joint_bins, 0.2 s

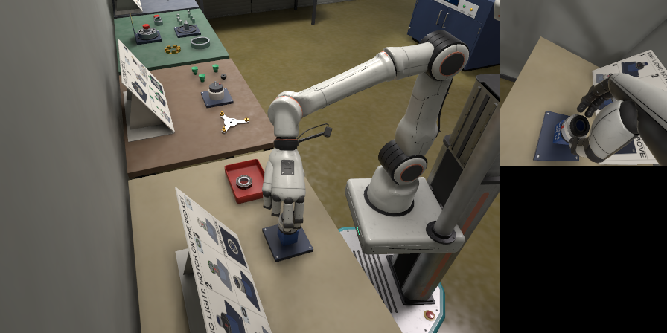R joints -10 -7 118 19 77 -115, 440 201 128, 1 0 -100, 6 100 0, 54, tips 21 28 176, 33 104 178, 9 104 178, -14 58 93, -31 56 84. Torso joints 405. Base. Camera 553 853 904, 0 -74 -67, -100 2 -2

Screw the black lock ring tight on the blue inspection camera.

124 154 100 97 181 57 102 128 128 128 128 128 128 128 128 128 128 128 128 128 128 128 128 128 128 128
